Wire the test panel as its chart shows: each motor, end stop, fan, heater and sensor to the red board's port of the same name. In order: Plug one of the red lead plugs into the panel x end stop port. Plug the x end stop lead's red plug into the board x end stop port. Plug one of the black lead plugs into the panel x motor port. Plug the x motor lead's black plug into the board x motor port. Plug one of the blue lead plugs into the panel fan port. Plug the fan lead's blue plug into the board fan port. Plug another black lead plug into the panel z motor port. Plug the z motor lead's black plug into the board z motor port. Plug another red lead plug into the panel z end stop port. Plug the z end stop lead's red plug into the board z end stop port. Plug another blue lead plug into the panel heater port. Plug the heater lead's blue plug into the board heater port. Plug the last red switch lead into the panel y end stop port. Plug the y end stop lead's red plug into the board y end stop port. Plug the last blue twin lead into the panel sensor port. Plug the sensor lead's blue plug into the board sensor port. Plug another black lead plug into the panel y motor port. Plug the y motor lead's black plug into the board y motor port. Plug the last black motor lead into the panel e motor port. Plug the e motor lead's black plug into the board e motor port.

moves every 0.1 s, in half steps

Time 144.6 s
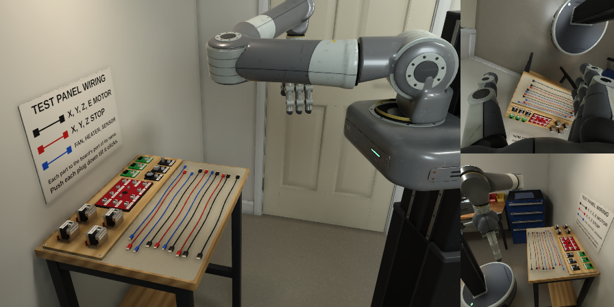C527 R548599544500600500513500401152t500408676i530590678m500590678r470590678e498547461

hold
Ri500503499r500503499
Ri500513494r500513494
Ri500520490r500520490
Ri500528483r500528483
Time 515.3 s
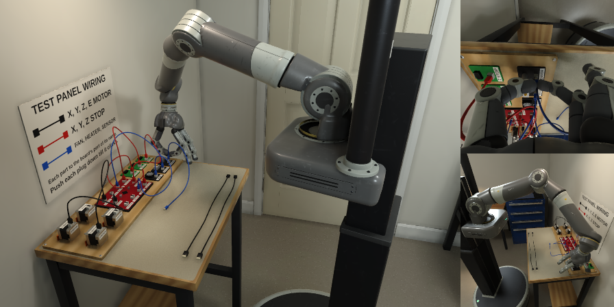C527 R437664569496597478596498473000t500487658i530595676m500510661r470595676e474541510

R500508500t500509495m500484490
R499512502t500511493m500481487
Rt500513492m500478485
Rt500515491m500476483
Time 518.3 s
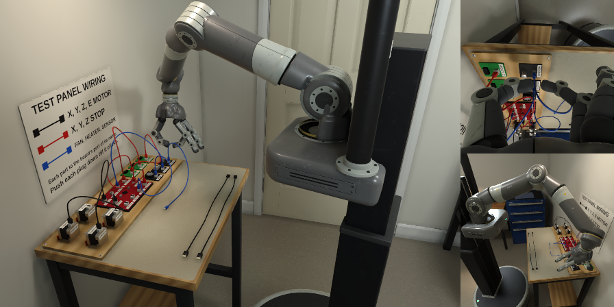C527 R439656572496597478596498473012t500481658i530614665m500516660r470614665e476536510

R531414491496500500500i500510492r500510492
R541424465494502499500m500499500
R546442441491504500500r500503497
R549460422489506499500i500502499
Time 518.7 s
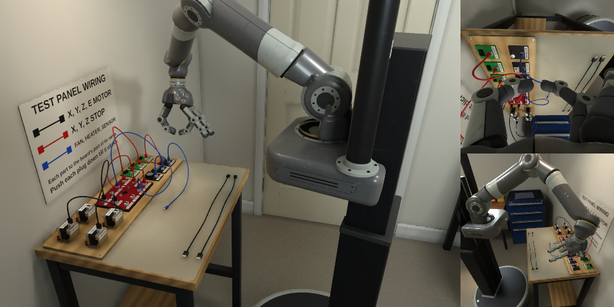C527 R448638563495596474595497470011t500481658i530624658m500516660r470624657e482521504

R550468416489506499500
R548472412489506499500e527446453
R540478408487506500500e526454455
R529490405487506500500
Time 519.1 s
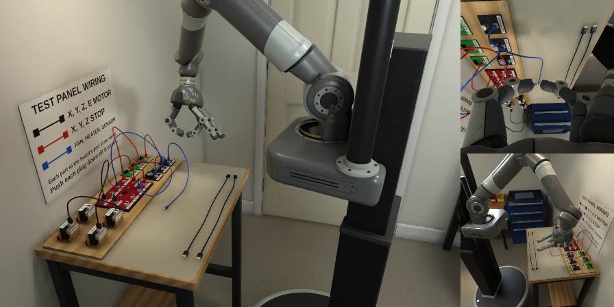C527 R458633543492594467594496465011t500481658i530625657m500516660r470624657e488508493

R512508403488506498500
R499522401489504499500
R490528401489504499500
R490530402489506499500
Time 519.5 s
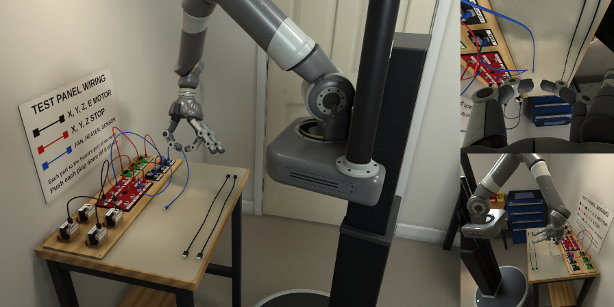C527 R457637521491591460592493462011t500481658i530625657m500516660r470624657e490504486

R491530403490506502500
R491530403490504502500
R489532404488504501500
R484540413489506499500
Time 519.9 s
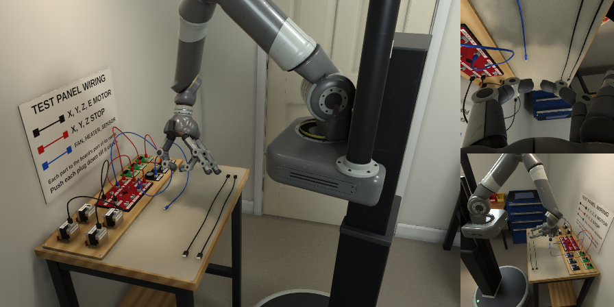C527 R454645500488588454591490459011t500481658i530625657m500516660r470624657e490504480

R473560443491506500500e463540494
R465576473493504501500e446562508
R465574498495504502500
R472560510
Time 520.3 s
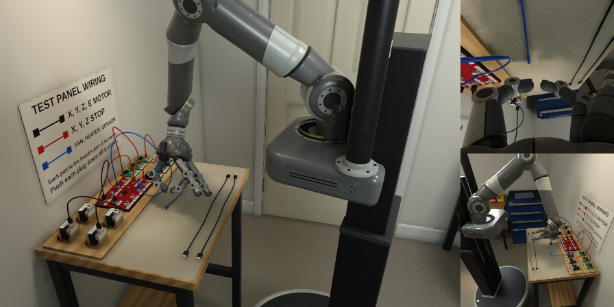C527 R447660495487586450589488457011t500481658i530625657m500516660r470624657e480515481

R483540511499502502500
R488524505
R494510504499502502500
hold
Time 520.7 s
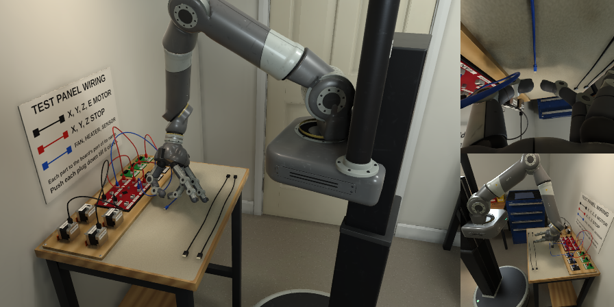C527 R445664496486585449589488456011t500481658i530625657m500516660r470624657e477521484

hold
hold
R500520500t500503500m500498500
R502538501t500503498i500498501m500495497r500499502
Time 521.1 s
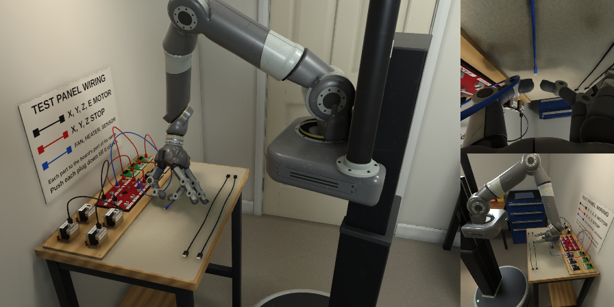C527 R445667496486585449589488456009t500483658i530625657m500515660r470624657e476522485

R502540501t500503500i500500499m500498500r500501500
R499528502t500503498i500498501m500494497r500498502
R500518500t500501500i500502499m500501501r500499500
R502512501t500500501r500500499
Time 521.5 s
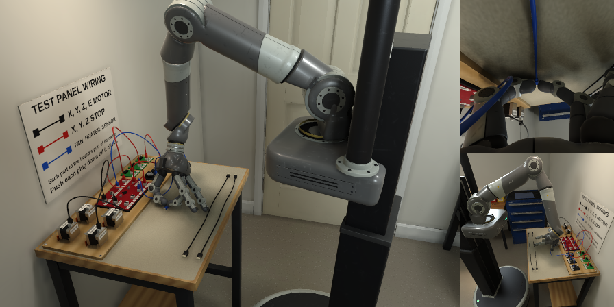C527 R445673496486585449589488456003t500485657i530625657m500511659r470620661e473527487

Rr500503497
Rr500503497
hold
Rt500499501r500503497
R500502500t500503501m500496501r500506495
R499502497t500504501
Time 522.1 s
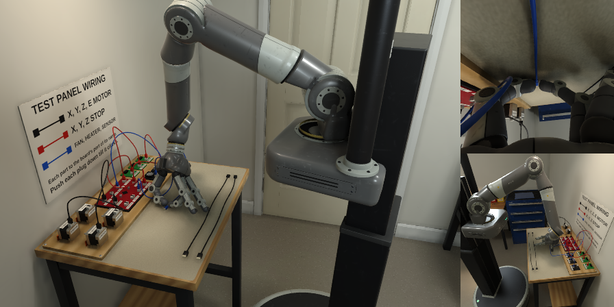C527 R445673496486585449589489456004t500485657i530625657m500513660r470618663e473528487

Rm500495500
R500502496t500499500m500499499
Rt500501499i500498502m500495498r500499501
Ri500495504r500496503
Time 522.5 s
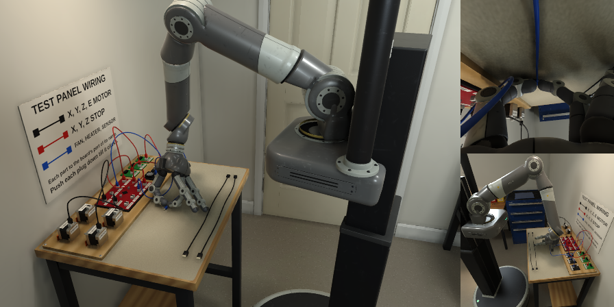C527 R445673496486585450589489456001t500487658i530624657m500511661r470624657e473528486

Ri500494505m500496498r500495505
Ri500495504r500495504
Ri500494505r500493505
hold
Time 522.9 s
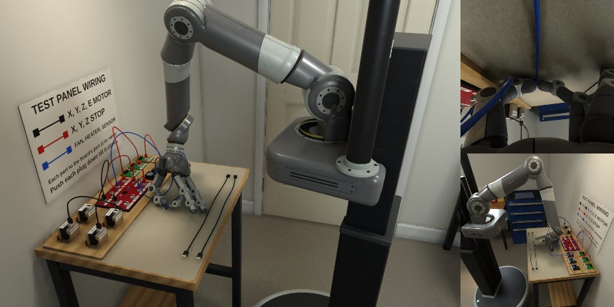C527 R445673496486585450589489456000t500487658i530618662m500510661r470617663e473528486

Rr500494504
Ri500498501r500496503
hold
R501500498t500503499m500495497r500499501
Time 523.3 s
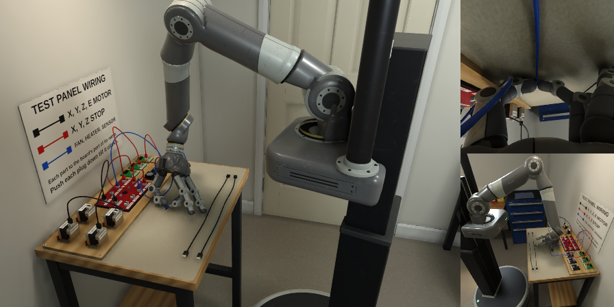C527 R445673496486585450589488456000t500487658i530617663m500510660r470612667e473528486

R501494498i500496503m500494497r500501499
R499486497r500502498
R501476498t500504498i500496503m500494497r500501499
R500472500i500495503m500493496r500497502
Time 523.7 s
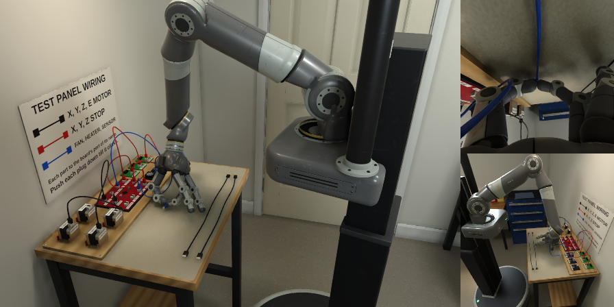C527 R445670495486585449589488456000t500487658i530614666m500510660r470612666e474525486

R499476502t500505497i500494504m500492496r500493504
R500484500i500492505m500491495r500492505
R500492500t500506497i500492505r500492505
R500496500i500492505r500493504
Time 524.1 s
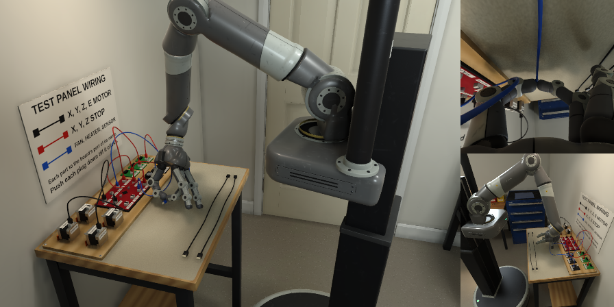C527 R445666495486585450589488456000t500487658i530605671m500510660r470605671e476522485

Ri500493504r500492504
Rr500493503
R503500499
R514500489500496500500i500498501r500497502
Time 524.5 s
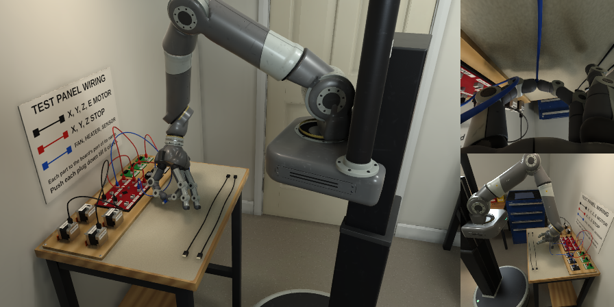C527 R445666495486585449589488456000t500487658i530599675m500510660r470596675e476522485

R525498477499492497500
R529498461500486496500e499496470
R527498448498480495500e498498461
R508500441497474492500
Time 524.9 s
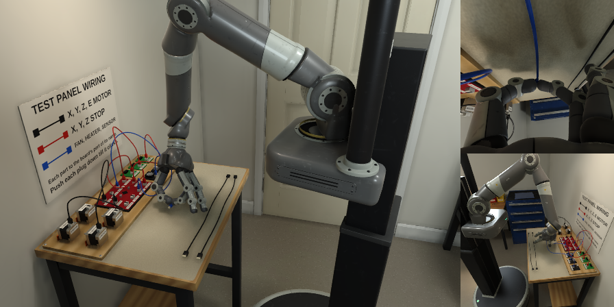C527 R451666487493585448593486465000t500487658i530598675m500510660r470595676e476521480

R485504443497470492500
R464510452498470490500t500507496i500498500m500489494
R452516462498472490500t500506496m500491495
R454520476498476495500i500498501
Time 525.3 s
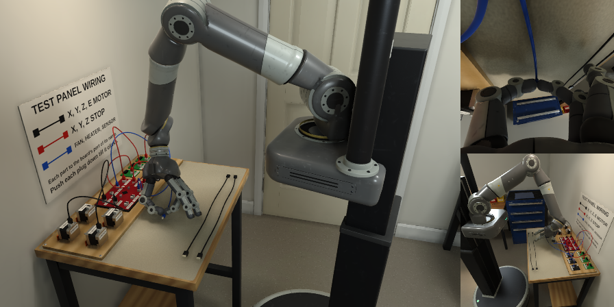C527 R445668477511584447597479487000t500487658i530596676m500510660r470595676e473527472

R463522488497484496500i500499501
R479518496
R493516501500498500500
R500510500
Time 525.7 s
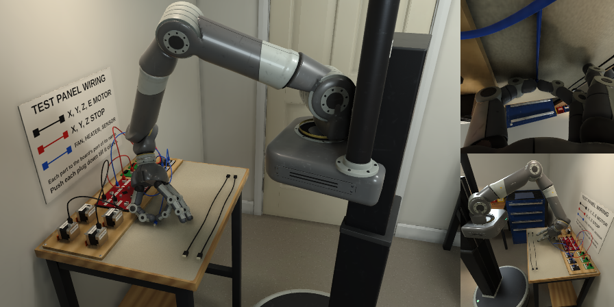C527 R440672475517583447597477494000t500487658i530595677m500510660r470595677e469534472

hold
Rt500507496m500489494
Rt500508495i500499500m500487492
Rt500507496m500490494
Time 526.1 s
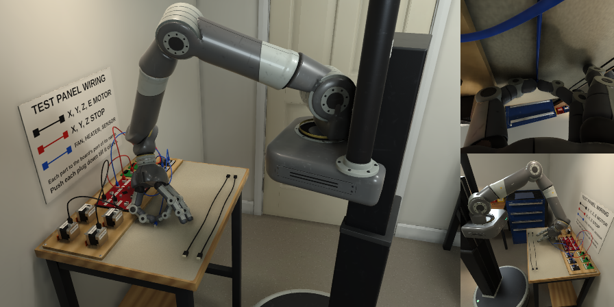C527 R440672475517583448597477495000t500487658i530595676m500510660r470595677e469534472

Rt500502499i500499500m500496498
Rt500499500i500500501m500501500
Rt500498500m500502500
Rt500496500m500504500
Rt500495500i500500499m500505500
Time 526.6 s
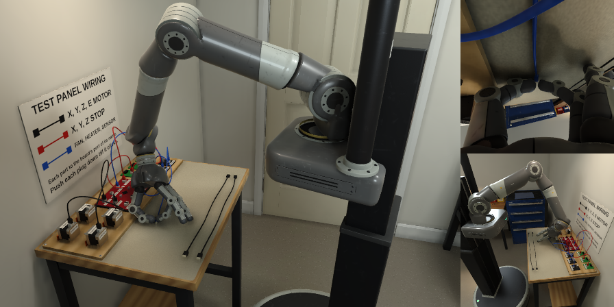C527 R440672475517583448597477495004t500485658i530596677m500512660r470595677e469534472

Ri500509495m500505500r500515492
Rt500497500i500523486m500503500r500520488
Rt500497500r500521487
Ri500513490r500516489
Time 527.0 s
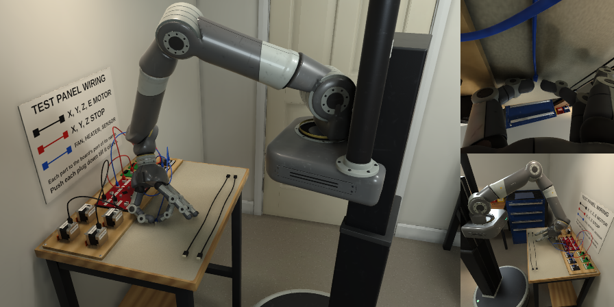C527 R440672475517583448597477495010t500482658i530616664m500516660r470615665e469534472

Ri500506495r500511492
Ri500505496r500506494
R500500500i500505496r500503497
R500494500i500505496r500503497
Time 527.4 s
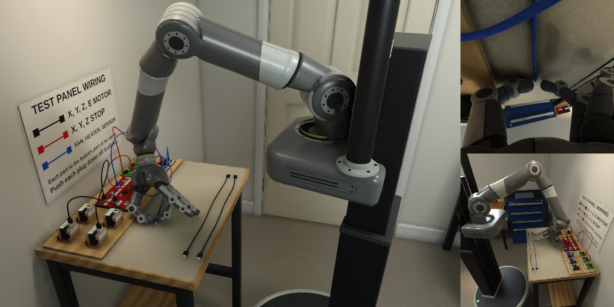C527 R440672475517583448597477494011t500481657i530620661m500516660r470620661e469534472

R500488500i500505495r500503497
R502478501501500507500t500500501
R503470499501500512500t500501500i500504496r500503497
R503468499500500513500i500503497r500503497
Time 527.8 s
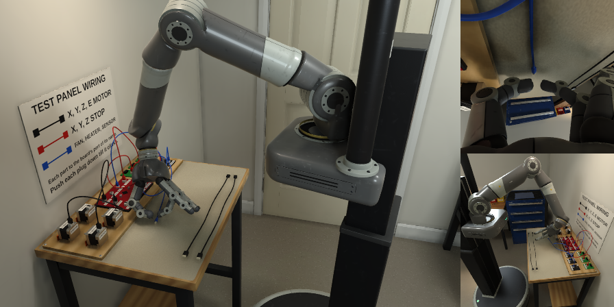C527 R440667475512585448598483494011t500481658i530620661m500516660r470619662e472529472

R503474499500500513500i500503497r500503497
R500484500500500509500
R500494500i500503497r500503497
Ri500506494r500503497
